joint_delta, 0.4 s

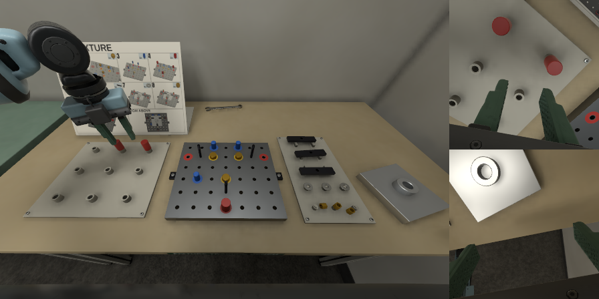R joints 69 116 -31 116 113 -90 11, 321 -522 136, 0 1 -100, 0 -100 -1, 110. L joints 147 51 -108 101 106 -89 72, 516 281 100, -1 -1 -100, 41 -91 0, 38. Torso joints 341. Base. Head 0 48. Camera 214 0 383, 67 0 -74, 0 -100 0

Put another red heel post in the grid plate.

R500500499500500501500500 L475521479397479509431500 B500500500 E499500
